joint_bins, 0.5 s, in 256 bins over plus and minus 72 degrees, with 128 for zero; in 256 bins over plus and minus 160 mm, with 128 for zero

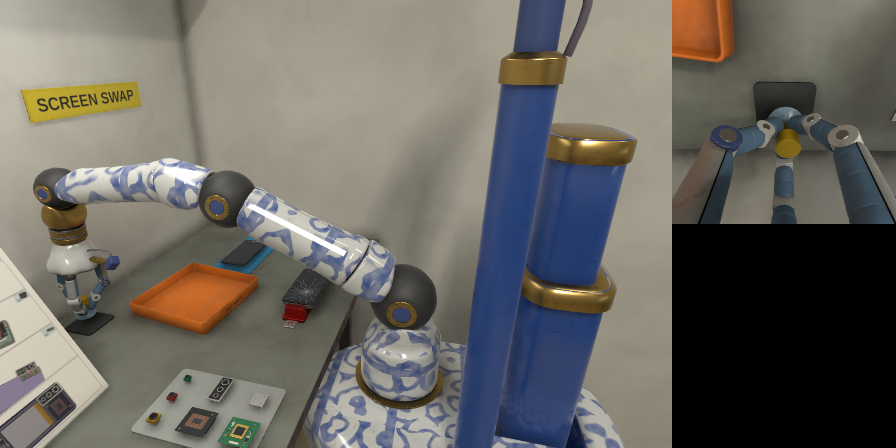R joints -4 55 2 40 -1 81 -55, 699 47 46, 7 0 -100, 51 86 4, 6, tips 0 -9 146, 11 7 147, -10 6 147. Torso joints 328. Base. Camera 18 598 505, 24 -90 -38, -97 -25 -1

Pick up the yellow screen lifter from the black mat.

131 93 128 179 128 95 126 0 128 128 128 128 128 128 128 128 128 128 128 128 128
